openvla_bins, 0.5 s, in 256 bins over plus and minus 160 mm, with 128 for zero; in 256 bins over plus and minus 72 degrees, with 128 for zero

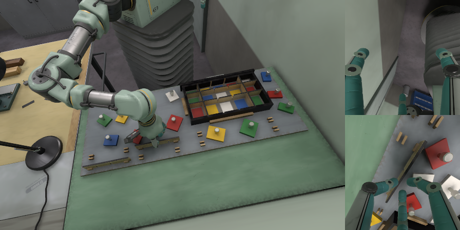R -66 92 659, 11 52 85, -17 -83 53, 22, tips 0 -19 147, 16 9 146, -16 10 146. L 173 -538 687, 26 15 95, -52 85 1, 142, tips 0 82 147, 71 -41 147, -71 -41 147. Base. Camera 679, -11 -51 -85

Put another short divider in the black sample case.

137 133 138 128 128 128 39 128 128 128 128 128 128 128 128 128 128 128 128 128 128 128 255 128 128 128 128 128 128 128 128 128 128 128 128
